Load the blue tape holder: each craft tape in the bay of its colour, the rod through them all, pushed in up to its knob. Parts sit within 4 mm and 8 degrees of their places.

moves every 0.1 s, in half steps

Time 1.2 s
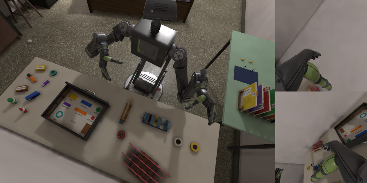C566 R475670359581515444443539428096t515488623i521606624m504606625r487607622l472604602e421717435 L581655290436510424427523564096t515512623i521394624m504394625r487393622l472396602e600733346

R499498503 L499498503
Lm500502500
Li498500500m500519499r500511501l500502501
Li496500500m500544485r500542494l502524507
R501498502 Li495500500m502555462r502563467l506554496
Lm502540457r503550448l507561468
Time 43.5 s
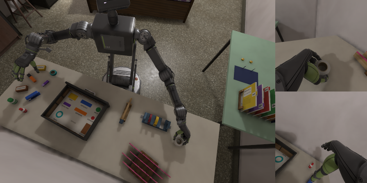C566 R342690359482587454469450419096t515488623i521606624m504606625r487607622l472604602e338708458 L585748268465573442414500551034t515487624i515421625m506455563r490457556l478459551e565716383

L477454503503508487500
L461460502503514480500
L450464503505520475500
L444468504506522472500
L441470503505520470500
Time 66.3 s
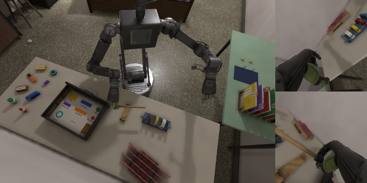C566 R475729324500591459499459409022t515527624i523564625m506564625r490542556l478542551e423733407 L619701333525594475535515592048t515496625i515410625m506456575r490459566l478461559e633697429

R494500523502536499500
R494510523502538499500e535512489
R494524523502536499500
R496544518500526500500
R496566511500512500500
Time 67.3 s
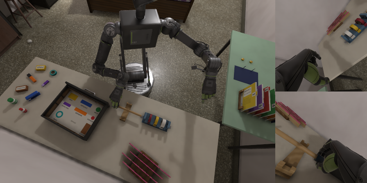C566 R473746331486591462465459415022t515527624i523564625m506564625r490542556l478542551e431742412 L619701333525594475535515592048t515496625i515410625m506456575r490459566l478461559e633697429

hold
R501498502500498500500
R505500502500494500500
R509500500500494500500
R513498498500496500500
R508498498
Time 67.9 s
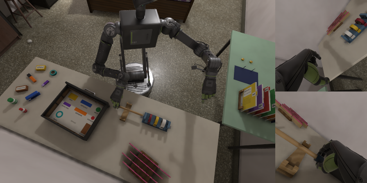C566 R475746331487591462469460414022t515527624i523564625m506564625r490542556l478542551e431742412 L619701333525594475535515592048t515496625i515410625m506456575r490459566l478461559e633697429

hold
hold
hold
R503498501
R508498498
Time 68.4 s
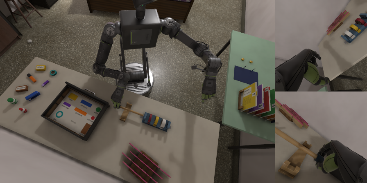C566 R476746331487591462469460414022t515527624i523564625m506564625r490542556l478542551e432742411 L619701333525594475535515592048t515496625i515410625m506456575r490459566l478461559e633697429

R510498497e504494491
R510498497e504494491
R508498498e508498494
R508498498
R508496498
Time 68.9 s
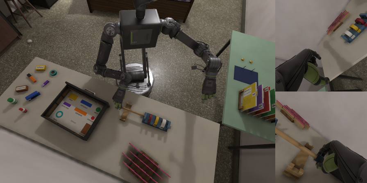C566 R479746329487591462469460414022t515527624i523564625m506564625r490542556l478542551e434741410 L619701333525594475535515592048t515496625i515410625m506456575r490459566l478461559e633697429

R510496497
R510498497
R508498498
R508498498
R508498498
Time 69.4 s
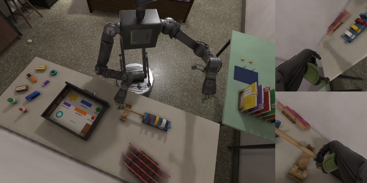C566 R482746328487591462469460414022t515527624i523564625m506564625r490542556l478542551e437741408 L619701333525594475535515592048t515496625i515410625m506456575r490459566l478461559e633697429

R508498498
R508498498
hold
R500498500
hold
hold
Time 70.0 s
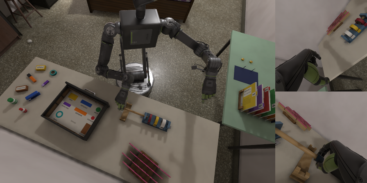C566 R483746328487591462469459414022t515527624i523564625m506564625r490542556l478542551e438741407 L619701333525594475535515592048t515496625i515410625m506456575r490459566l478461559e633697429

R516496496
R535494489
R545494486496500502500
R546494485491500505500
R547496487487500505500
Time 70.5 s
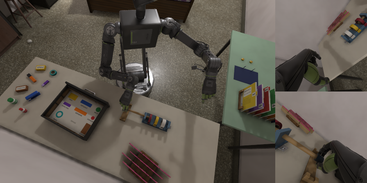C566 R492745324485590459469457415022t515527624i523564625m506564625r490542556l478542551e447741404 L619701332525594475535515592048t515496625i515410625m506456575r490459566l478461559e633697429

R546498488485500505500
R544500489485500505500
R545500486482500505500e533494490
R545498486482500505500
R543498487483500506500
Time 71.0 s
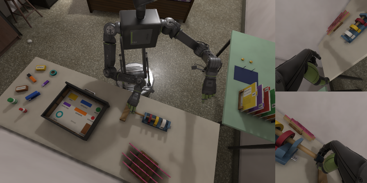C566 R505745320480582446472443423022t515527624i523564625m506564625r490542556l478542551e456740402 L619701333525594475535515592048t515496625i515410625m506456575r490459566l478461559e633696429

R544500489485500505500
R544500489484500504500
R539498489484498504500
R531498491488498504500
R516498496494500501500
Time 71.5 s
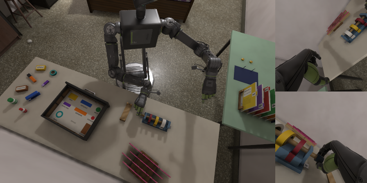C566 R516746316476573436476432431022t514527624i523564625m506564625r490542556l478542551e466739401 L619701333525594475535515592048t515496625i515410625m506456575r490459566l478461559e633696429

R504498500
hold
R498496501500500500500
hold
R503498501
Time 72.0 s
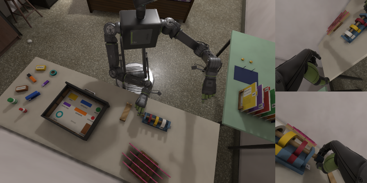C566 R517745315476572435476431432022t514527624i523564625m506564625r490542556l478542551e467738401 L619701333525594475535515592048t515496625i515410625m506456575r490459566l478461559e633696429

R506498499499502498500
R508498498
R508498498
R510498497
R510496497t504524492i499489496m500490496r500501499
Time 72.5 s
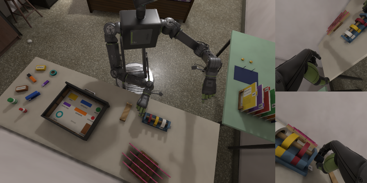C566 R520746314476572435475431432022t514527624i523564625m506564625r490542556l478542551e470737400 L619701333525594475535515592048t515496625i515410625m506456575r490459566l478461559e633696429

R508496498
R508496498
R508496498
R506496499
R506496499
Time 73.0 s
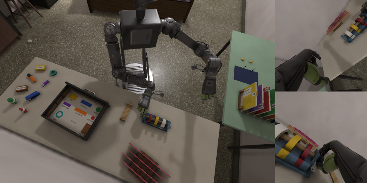C566 R522746314475572435475431432022t515527624i524564625m506564625r490543556l478542551e473736400 L619701333525594475535515592048t515496625i515410625m506456575r490459566l478461559e633696429

R498498501
R496496502
hold
hold
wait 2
R499498503500500500500t503518495i499492497m499493497
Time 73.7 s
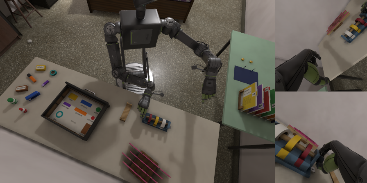C566 R522746314476572435475431432022t515527624i524564625m506564625r490543556l478542551e473737400 L619701333525594475535515592048t515496625i515410625m506456575r490459566l478461559e633696429

Rt501505499i500498499m500498499
Rt500499500i500501500m500501500
R498496501t500497500i500503500m500503500
Rt500495500i500505500m500506500r500500501
Ri500506500m500506500r500499502l500499501
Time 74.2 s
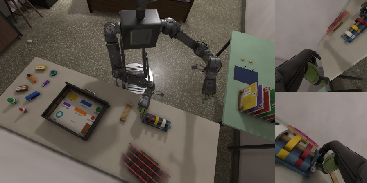C566 R522746314476572435475431432030t515523624i524567625m506567625r490543556l478542551e473736400 L619701333525594475535515592048t515496625i515410625m506456575r490459566l478461559e633696429

Rr500498506l501498505
Rt501500500r500499504l500499504
R496496502t501494500i500507500m500507500r500497504l501499506
R493482504t500483500i500518500m500518500r500498504
R488468506t500484500l501499504
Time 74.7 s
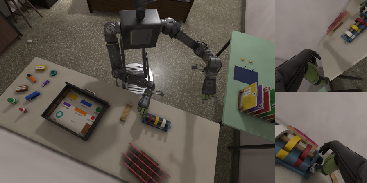C566 R521744314475572435475431432050t515515625i524579625m506579625r490539563l479539557e472736400 L619701333525594475535515592048t515496625i515410625m506456575r490459566l478461559e633696429

R486462507l500500502
R487458509i500503500r500501501l500500501
R485448514t500499500r500501501
R483436520r500501501
R482420527e489484483
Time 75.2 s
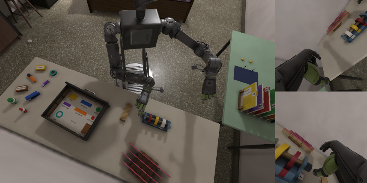C566 R518731317476572435475431432071t515504624i524589625m506589625r490540565l479539559e469735398 L619701333525594475535515592048t515496625i515410625m506456575r490459566l478461559e633696429

R480410531r500500501e492478479
R480412531e495478482
R480424528e501480484
R486442521e502482486
R489460514
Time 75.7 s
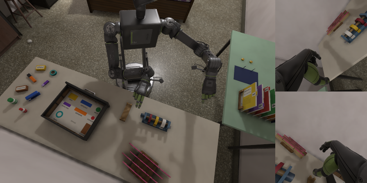C566 R514710324476572435475431432071t515504624i524589625m506589625r490540566l479539559e468730393 L619701333525594475535515592048t515496625i515410625m506456575r490459566l478461559e633697429

R495480507
R496494502
R498498501
hold
hold
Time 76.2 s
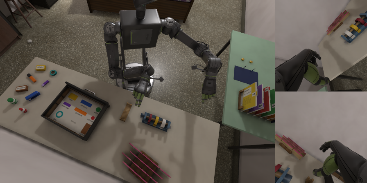C566 R513708325476572435475431432071t515504624i524589625m506589625r490540566l479539559e468729393 L619701333525594475535515592048t515496625i515410625m506456575r490459566l478461559e633696429

hold
hold
hold
hold
hold
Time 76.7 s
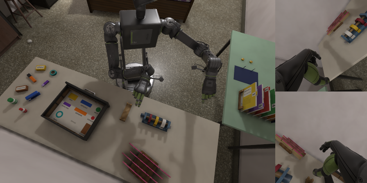C566 R513708325476572435475431432071t515504624i524589625m506589625r490540566l479539559e468729393 L619701333525594475535515592048t515496625i515410625m506456575r490459566l478461559e633696429

done
